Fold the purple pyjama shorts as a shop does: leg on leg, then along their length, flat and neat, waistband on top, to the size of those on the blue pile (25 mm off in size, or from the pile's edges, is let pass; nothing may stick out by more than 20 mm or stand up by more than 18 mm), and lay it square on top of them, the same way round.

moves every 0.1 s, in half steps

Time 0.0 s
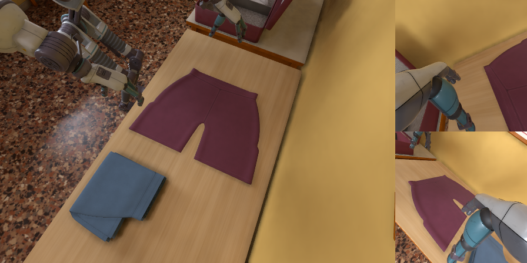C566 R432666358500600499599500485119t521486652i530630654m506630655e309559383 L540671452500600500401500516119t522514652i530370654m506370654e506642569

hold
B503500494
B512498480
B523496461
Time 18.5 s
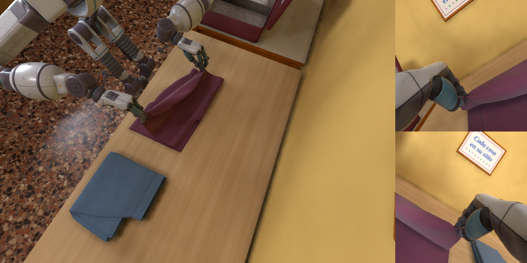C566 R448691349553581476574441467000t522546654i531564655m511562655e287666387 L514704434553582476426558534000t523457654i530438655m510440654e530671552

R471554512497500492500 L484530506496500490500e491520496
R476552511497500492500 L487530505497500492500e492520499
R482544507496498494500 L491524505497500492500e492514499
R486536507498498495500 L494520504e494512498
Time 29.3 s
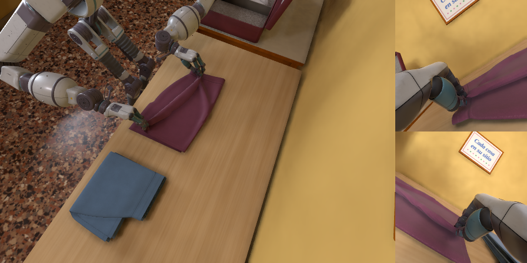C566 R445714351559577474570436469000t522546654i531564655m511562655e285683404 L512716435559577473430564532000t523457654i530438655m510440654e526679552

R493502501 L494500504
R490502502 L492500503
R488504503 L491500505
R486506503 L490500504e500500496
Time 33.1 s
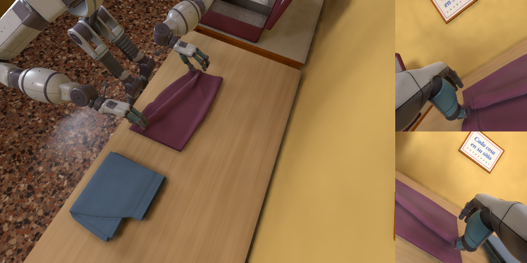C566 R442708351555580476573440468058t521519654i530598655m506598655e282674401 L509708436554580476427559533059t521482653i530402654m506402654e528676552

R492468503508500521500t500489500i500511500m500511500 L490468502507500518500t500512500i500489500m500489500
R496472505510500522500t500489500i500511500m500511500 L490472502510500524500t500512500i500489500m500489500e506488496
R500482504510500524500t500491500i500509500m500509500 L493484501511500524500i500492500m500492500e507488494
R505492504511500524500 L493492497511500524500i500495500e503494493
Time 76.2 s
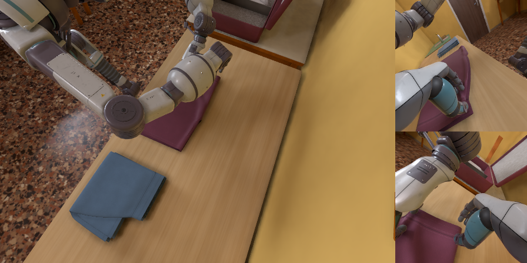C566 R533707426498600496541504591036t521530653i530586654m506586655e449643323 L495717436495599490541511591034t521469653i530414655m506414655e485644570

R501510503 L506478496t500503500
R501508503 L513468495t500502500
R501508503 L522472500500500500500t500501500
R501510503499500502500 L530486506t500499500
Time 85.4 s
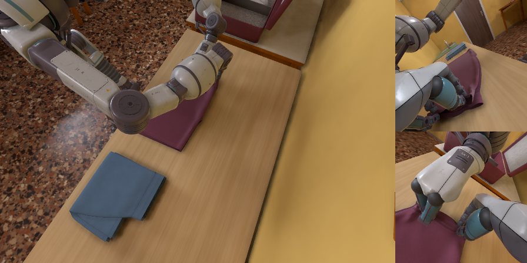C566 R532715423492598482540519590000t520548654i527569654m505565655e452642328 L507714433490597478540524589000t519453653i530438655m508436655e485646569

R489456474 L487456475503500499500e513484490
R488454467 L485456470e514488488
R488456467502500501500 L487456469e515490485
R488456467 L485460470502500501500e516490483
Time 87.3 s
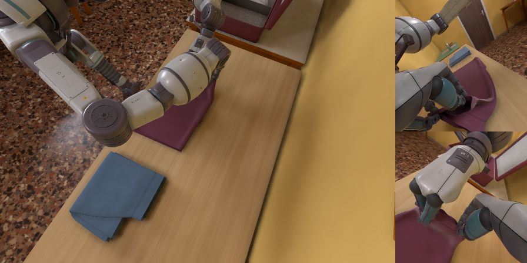C566 R525695407493599485541517590000t520548654i526569654m505565655e441632313 L500695418492598481540521589000t519453653i530438655m508436655e494641559

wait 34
R502502501 L502506505499500502500
R505504504e505496504 L504512510497500501500
R505508509502500501500e508498508 L508518517495500502500
R507508514 L511524520492500503500
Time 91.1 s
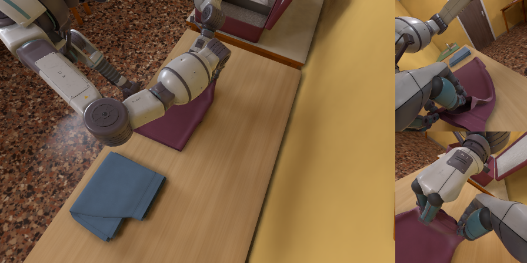C566 R525696408493599485541517590000t520548654i526569655m505565655e442632313 L501696419491597479540522589000t519453653i530438655m508436655e493642561

R508512517503500499500 L515532526489498506500
R509514519 L518538529489500506500
R509516519 L519540532487500505500
R508514521501500498500 L519540532487500505500
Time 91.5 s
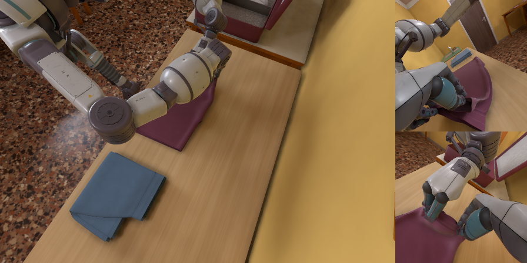C566 R527699412493599486541515590000t520548654i526569655m505565655e444634316 L504703424487595472539531587000t519453653i530438655m508436655e488646566

R509514519 L517540531489500506500
R508512517 L516536529490500504500
R507510514503500499500 L514532523491500505500e486510513
R506508511 L511526520492500503500
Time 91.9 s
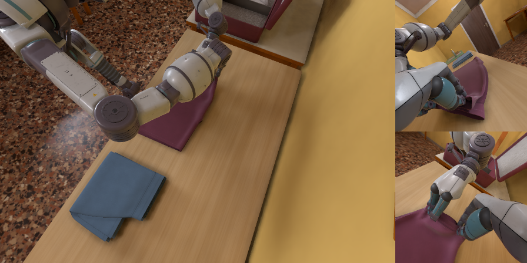C566 R528702416494599487541515590000t520549654i526569655m505565655e446636318 L507710430484592464538539584000t519453653i530438655m508436655e484649569

R505506509 L507520514495500502500
R504504506 L504516510497500503500
R503500503
hold
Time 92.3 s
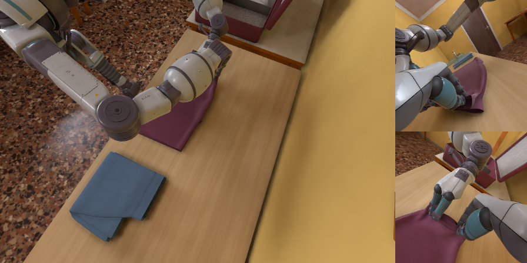C566 R529704417494599487541514590000t520549654i526570655m505565655e447637319 L509712431483591461537543582000t519453653i530438655m508436655e483651570

hold
hold
L498502504t506465484i498523489m498511493
L499500506499500502500t504486493i500503497m498496497
L501498507497500503500t503513500i500479501m498479500
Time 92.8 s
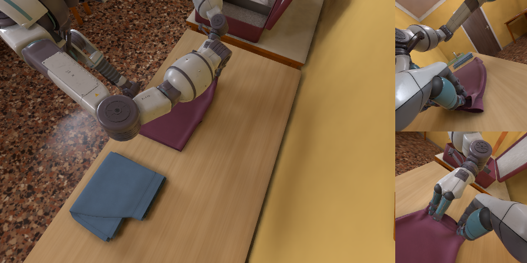C566 R529704417494599487541514590000t520549654i526569655m505565655e447637319 L509712432483590461537543582000t518452653i531438655m506435654e483651571

L502498510494500504500t503526500i499470500m500475500
L505496513492500503500t503532501i499472500m500477500
L508496517492498503500t500519501i499482499m500486500
L509496519492500503500t500506500i500493500
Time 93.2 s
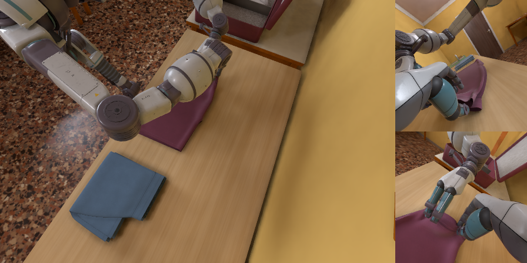C566 R529703417494599488541514590000t520549654i526569655m505565655e447637319 L510711434481588457536548580051t521479653i530408654m506408654e481651572

L509496519491500505500i500498500
L509496519491500505500t500498500
L510500522491500505500
L510498522490500502500
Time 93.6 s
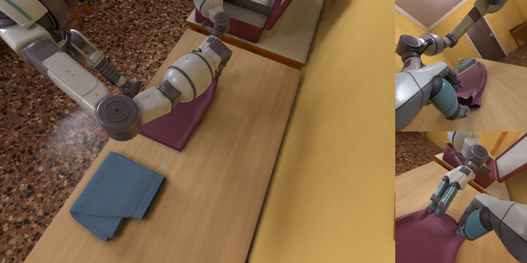C566 R529703417494599488541514590000t520549654i526569655m505565655e447637319 L512711438478585451534553577053t521479653i530405654m506405655e479652575

L510500524492500503500
L510500524492500503500e492496509
L510500522491500505500e496498505
L510500522491500505500
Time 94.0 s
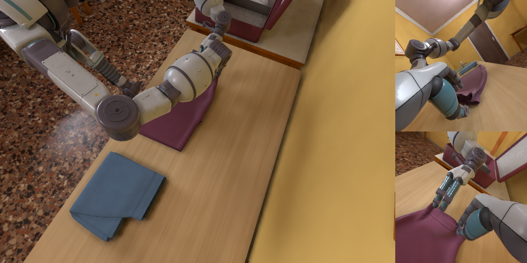C566 R529703417494599487541514590000t520549654i526569655m505565655e447637319 L513710443476581446533559574053t521478653i530405654m506405655e477652576

L509504519491500505500
L507504518492500503500
L506506516492500503500
L507506514494500504500e490518502
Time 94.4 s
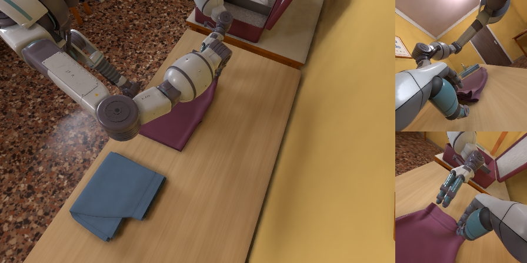C566 R529703417494599488541514590000t520549654i526569655m505565655e447637319 L515711446474577441531564570053t521478653i530405654m506405655e475653577

L504506510494500504500e491522501
L503506508e491520501
L502504505497500501500e496512498
Le499508497
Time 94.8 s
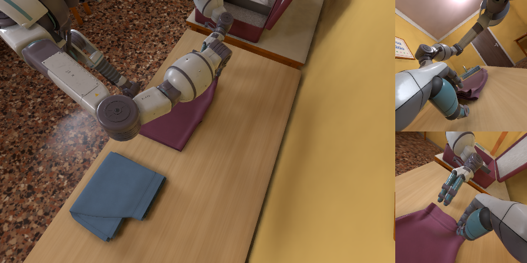C566 R529703417494599487541514590000t520549654i526569655m505565655e447637319 L516712448473575439530567568053t521478653i530405654m506405655e473657578

hold
hold
L500500500499500497500t500501500
L498498499498500495500t500504500i500496500m500496500e495508502
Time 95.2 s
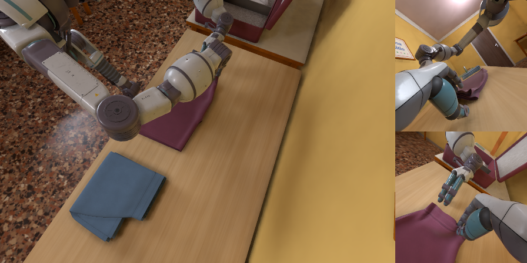C566 R529703417494599487541514590000t520549654i526569655m505565655e447637319 L516712448473574439531567568053t521478653i530405654m506405655e473657578

L498498499496500494500e493512501
L497498497497500492500i500497500m500497500e490512502
L499496493496500490500
L496496490495500487500e493512501
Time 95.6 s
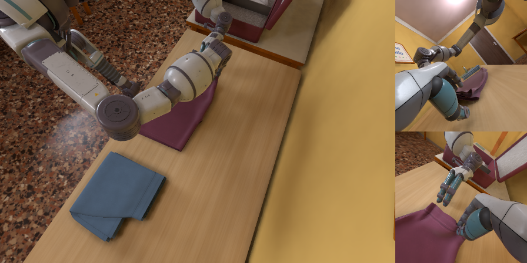C566 R529703417494599487541514590000t520549654i526569655m505565655e447637319 L516711447478574437535567566060t521482653i530402654m506402655e472659578

L495498485495500487500e494516499
L494498482495500487500e492520499
L495498481495500487500e493520497
L494500478493500486500e496520494
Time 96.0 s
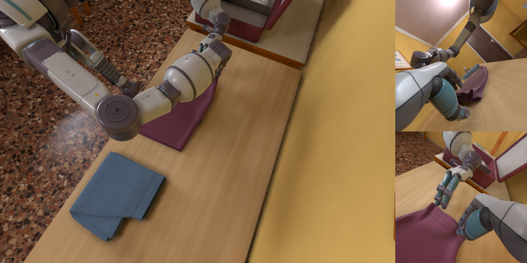C566 R529703417494599487541514590000t520549654i526569655m505565655e447637319 L515711443485573434541565563060t521482653i530402654m506402655e470662578

L495500476493500486500e496522494
L493502475494500489500e494524493
L496506472497500492500
L497510466
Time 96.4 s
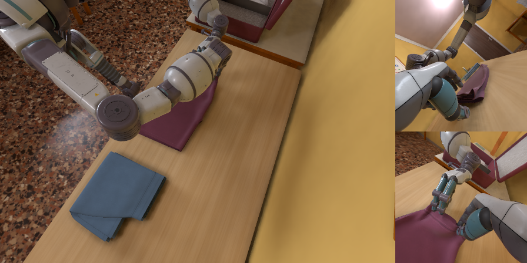C566 R529703417494599487541514590000t520549654i526569655m505565655e447637319 L514711437490572431546565561060t521482653i530402654m506402655e469667576

L497510462
L495508461
L491504464
L488502467
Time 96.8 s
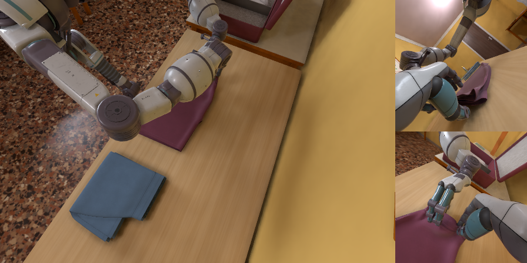C566 R529703417494599487541514590000t520549654i526569655m505565655e447637319 L513713430490572432546564561060t521482653i530402654m506402655e472672572

L486500472
L487500475e506504492
L490500483e504500495
L492500488498500499500e503500497
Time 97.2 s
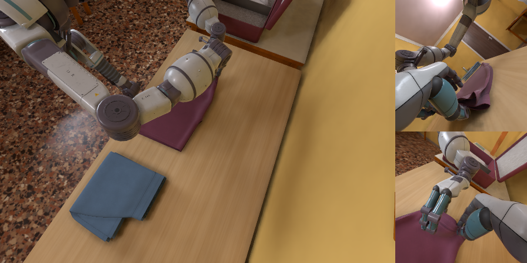C566 R529703417494599487541514590000t520549654i526569655m505565655e447637319 L511713425490572431546564561060t521482653i530402654m506402655e473673570

L494500493e500502500
hold
L500500500
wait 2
L496498500502500501500
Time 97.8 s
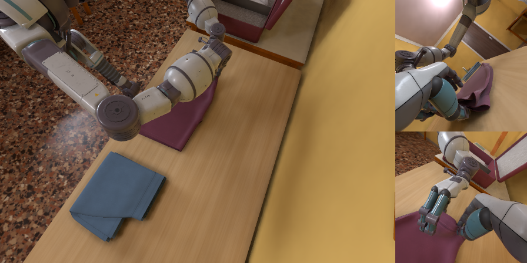C566 R529703417494599487541514590000t520549654i526569655m505565655e447637319 L510713425490572431546565561060t521482653i530402654m506402655e473673570

L491494501501500503500
L486490503502500505500
L481488503503500508500
L477484503503500508500
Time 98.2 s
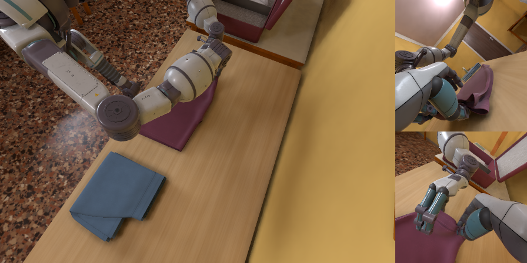C566 R529703417494599488541514590000t520549654i526569655m505565655e447637319 L507711425488572432544565562060t521482653i530402654m506402655e473672571

L475484502504500510500
L475484502504500510500
L480484502504500510500
L484486502503500508500
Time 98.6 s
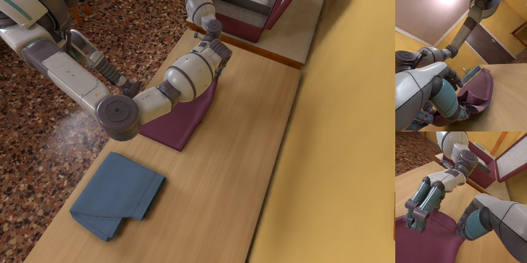C566 R529703417494599488541514590000t520549654i526569655m505565655e447637319 L502708426483574434540566564060t521482653i530402654m506402655e472669573

L487488501503500508500
L489492500
L494494499500500504500
hold
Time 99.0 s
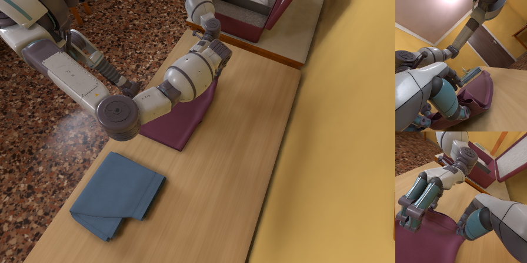C566 R529703417494599488541514590000t520549654i526569655m505565655e447637319 L500706426480574436537567565060t521482653i530402654m506402655e472668573

hold
hold
L497502501t500495500i500503500m500504500
L497506503t500494500i500505500m500505500
L498506506m500505500
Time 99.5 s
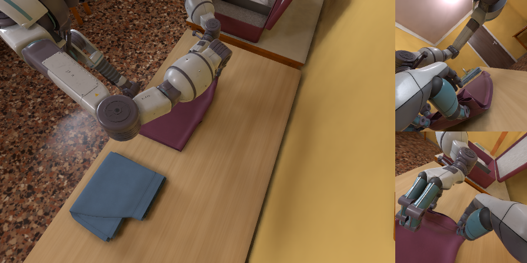C566 R529703417494599487541514590000t520549654i526569655m505565655e447637319 L500706426480574435537567565054t521479653i530404654m506405655e472668574

L502506505t500496500i500505500m500505500
L502504505t500496500i500505500m500505500
L503506503t500496500i500505500m500505500
L502504505t500496500i500505500m500505500
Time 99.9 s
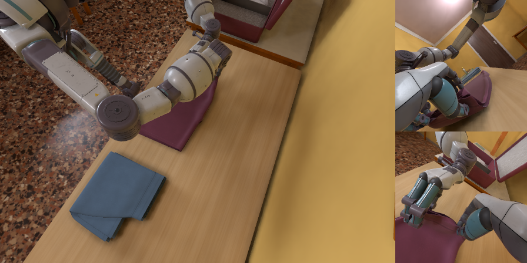C566 R529703417494599487541514590000t520549654i526569655m505565655e447637319 L500708427480574435537567565044t521475653i530410654m506411655e471669574

L502504505t500496500i500505500m500505500
L502504505t500496500i500505500m500505500
L503506503t500495500i500505500m500505500
L503504503t500495500i500505500m500505500e504492500
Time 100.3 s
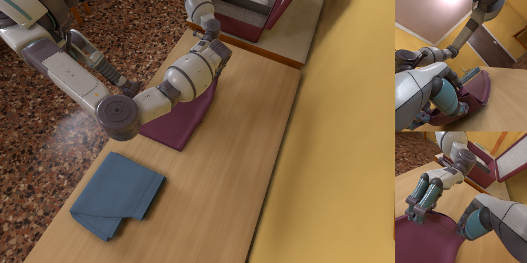C566 R529703417494599487541514590000t520549654i526569655m505565655e447637319 L501709428480574435537567565033t521470653i530417655m506417655e471669574

L503504503t500495500i500505500m500505500e504492502
L503504503t500495500i500505500m500505500e502496501
L502506505t500495500i500505500m500505500e497502501
L502504505t500495500i500505500m500505500
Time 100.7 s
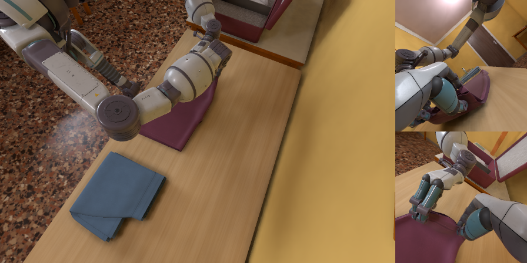C566 R529703417494599487541514590000t520549654i526569655m505565655e447637319 L501709429480574435537567565023t521465654i530422655m506422655e471668575

L502504505t500494500i500505500m500505500
L502504505t500494500i500505500m500505500
L502504505t500494500i500505500m500506500
L503504503t500494500i500505500m500506500
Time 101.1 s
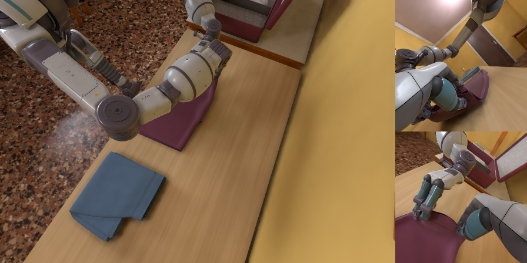C566 R529703417494599488541514590000t520549654i526569655m505565655e447637319 L502710430480574435536567565009t521458654i530429655m506429655e471668575

L503504503t500494500i500506500m500506500
L503504503t500493500i500506500m500506500
L502504505t500492499i500507499m500506499
L501504503t500496499i500508499m500506499
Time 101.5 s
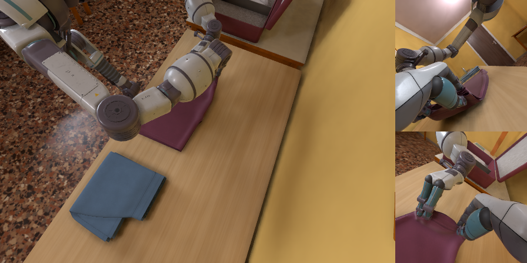C566 R529703417494599487541514590000t520549654i526569655m505565655e447637319 L502711431480574435537567565002t521456655i530433656m506434656e470668575

Lt502480494i500512496m501507497
Lt504466487i499521491m501511494
L500500500t506455480i498527487m501514492
Lm501514492
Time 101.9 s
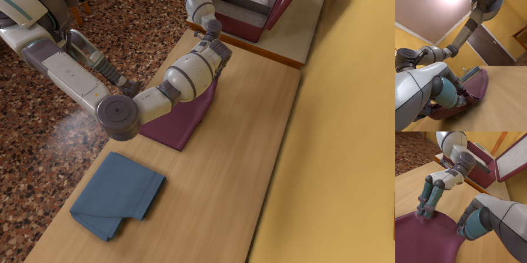C566 R529703417494599487541514590000t520549654i526569655m505565655e447637319 L502711431480574435537567565000t521455655i532436655m505437655e470668575

hold
hold
R499496493 L498492495504500500500
R495490485 L494484489506500501500
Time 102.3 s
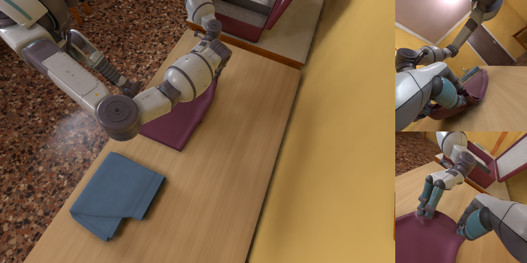C566 R529703417494599487541514590000t520549654i526569655m505565655e446637319 L502711431480574436536566565000t521455655i531435655m504437655e471668575

R492484473 L491472481511500500500
R486480466e480484474 L488466477513500501500
R484474456e473480467 L485454468516500503500
R481468453e471480466 L483448463518498503500
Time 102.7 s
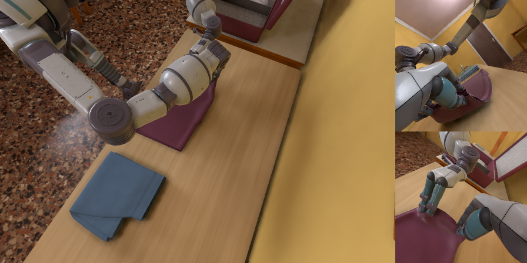C566 R526699411494599487541514590000t520549654i526569655m505565655e442634314 L500705426479579443536561571000t521455655i531435655m504437655e475664573

R482462451e467486464 L481444457521498502500
R482460451503500499500e465484464 L479446456520498500500
R482458451 L480448455519500497500
R484454452503500499500 L478448454518500494500
